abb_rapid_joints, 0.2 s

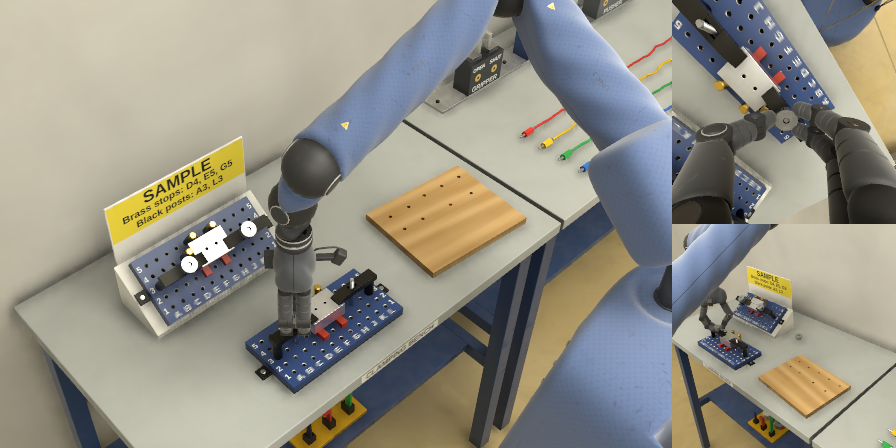R joints 120 1 -109 110 -62 22 57, 578 198 956, -1 1 -100, -79 61 1, 19, tips 0 -21 176, 15 21 178, -15 21 178. Torso joints 597. Base. Camera -259 766 2155, 57 -44 -70, -61 -79 1
MoveAbsJ [120.5,1.0,-108.9,110.0,-62.0,22.5,57.3], vmax, fine, tool0;
g_MoveTo 19.1;
Set_thumb [0.0,-21.0,175.6];
Set_index [15.2,20.5,177.7];
Set_middle [-15.2,20.7,178.0];
Set_torso [597.2];
Set_base [0.0,0.0,0.0];

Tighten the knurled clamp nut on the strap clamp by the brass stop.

MoveAbsJ [118.2,1.9,-106.3,109.9,-65.5,21.1,81.4], vmax, fine, tool0;
g_MoveTo 4.3;
Set_thumb [0.0,5.7,162.6];
Set_index [15.2,-0.3,168.8];
Set_middle [-15.2,-1.3,168.9];
Set_base [0.1,0.0,0.0];
